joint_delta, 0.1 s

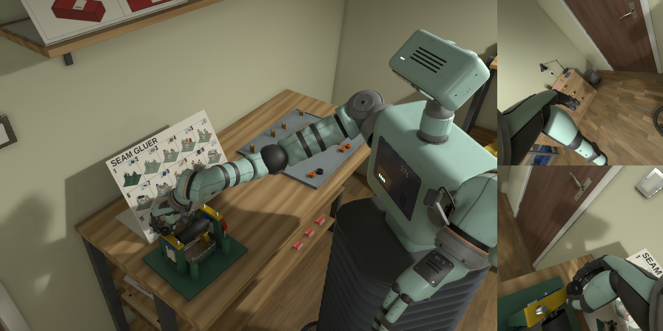R joints 62 16 -26 60 41 -103 89, 660 -159 158, 0 0 -100, 88 -48 0, 22, tips 13 22 104, 20 57 105, 4 56 105. L joints 116 119 -70 128 137 -115 92, 318 392 475, 0 0 -100, -94 -34 0, 81, tips 13 10 103, 18 -89 104, 3 -90 105. Torso joints 310. Base. Camera 608 659 992, -18 -77 -61, -97 23 0

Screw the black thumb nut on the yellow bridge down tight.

R471562489553590636220505t500497499i500502500m500504500 L500501498499498503496500 B500500500
